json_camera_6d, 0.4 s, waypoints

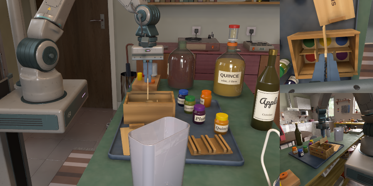R 29 -52 977, 1 96 30, -100 1 3, 2. Camera 466, -1 -94 -35
{"arm": {"position": [0.029, -0.052, 0.977], "rotation": [-0.028, 0.296, -0.955, -1.000, 0.006, 0.031], "gripper": 0.002}}

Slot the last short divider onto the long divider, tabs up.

{"arm": {"position": [0.007, -0.055, 1.013], "rotation": [-0.052, 0.287, -0.956, -0.999, -0.010, 0.052], "gripper": 0.000}}
